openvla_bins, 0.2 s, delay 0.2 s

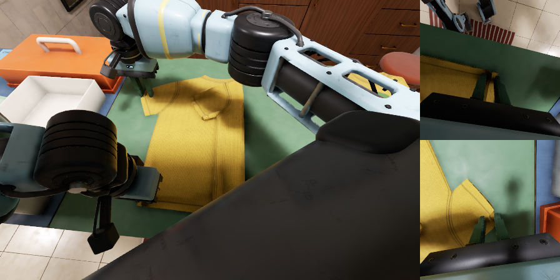R -201 -150 543, 0 53 85, -100 -8 5, 20. L -143 123 372, 0 53 85, -100 -8 5, 19. Base. Head -30 58. Camera 395, 0 -53 -85

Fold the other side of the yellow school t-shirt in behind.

130 128 128 128 128 128 26 130 128 128 128 128 128 32 128 128 128 128 128
